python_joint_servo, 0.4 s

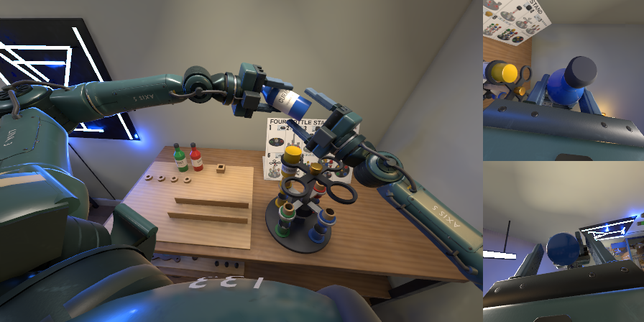R joints 59 22 -62 99 -49 2 -150, 516 111 436, 36 89 29, 0 32 -95, 78. L joints 109 71 -99 119 -85 17 -97, 521 163 453, 68 -70 -21, 0 -29 96, 51. Torso joints 439. Base. Head 30 40. Camera 103 43 596, 66 38 -64, 50 -87 0
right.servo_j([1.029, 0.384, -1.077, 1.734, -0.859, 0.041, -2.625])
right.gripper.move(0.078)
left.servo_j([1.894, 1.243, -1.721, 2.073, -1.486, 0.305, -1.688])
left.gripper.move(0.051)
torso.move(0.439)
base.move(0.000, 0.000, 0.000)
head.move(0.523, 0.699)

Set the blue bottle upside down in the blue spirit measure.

right.servo_j([1.044, 0.393, -1.095, 1.739, -0.853, 0.028, -2.613])
right.gripper.move(0.044)
left.servo_j([1.894, 1.244, -1.720, 2.074, -1.486, 0.303, -1.687])
left.gripper.move(0.042)
head.move(0.522, 0.699)
